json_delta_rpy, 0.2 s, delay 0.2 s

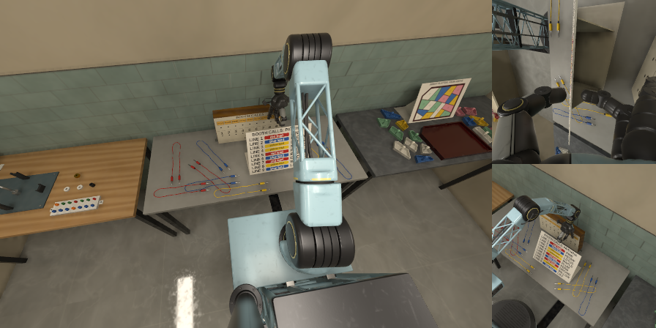R 745 -119 282, -47 -2 -88, 88 5 -47, 24, tips 0 -25 158, 30 124 158, 0 22 159, -30 124 158. Base. Camera 8 193 1067, 52 -8 -85, -14 -99 0

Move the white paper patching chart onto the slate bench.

{"arm": {"position": {"x": -8.7, "y": 0.0, "z": -15.9}, "grip": 0.16}}
